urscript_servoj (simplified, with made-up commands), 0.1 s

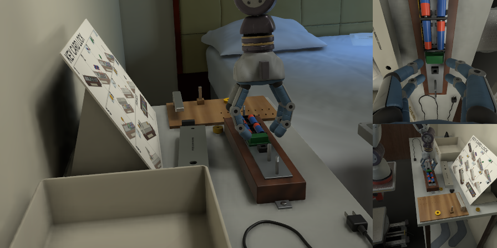R joints 6 12 137 15 33 161, 659 0 877, 0 14 -99, -100 -1 0, 44, tips 19 -30 147, 18 30 147, -18 30 147, -18 -30 147. Torso joints 341. Camera 855 799 1205, -6 -93 -36, -99 9 -5
servoj([0.1014, 0.2149, 2.3877, 0.2655, 0.5718, 2.8093])
rq_move(166)
set_thumb([0.019, -0.030, 0.147])
set_index([0.018, 0.030, 0.147])
set_middle([-0.018, 0.030, 0.147])
set_ring([-0.018, -0.030, 0.147])
set_torso([0.341])

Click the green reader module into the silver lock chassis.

servoj([0.1017, 0.2148, 2.3881, 0.2662, 0.5712, 2.8083])
rq_move(185)
set_thumb([0.019, -0.024, 0.147])
set_index([0.018, 0.025, 0.147])
set_middle([-0.018, 0.024, 0.147])
set_ring([-0.018, -0.024, 0.147])
